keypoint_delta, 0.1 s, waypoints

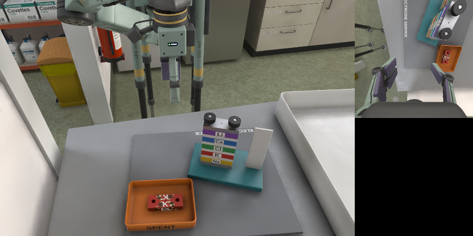R -16 343 493, 0 100 -1, 10 -1 -99, 81. Base. Camera 559, -1 67 74, 100 2 0

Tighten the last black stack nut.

R482500513495499511502501495 B500500500
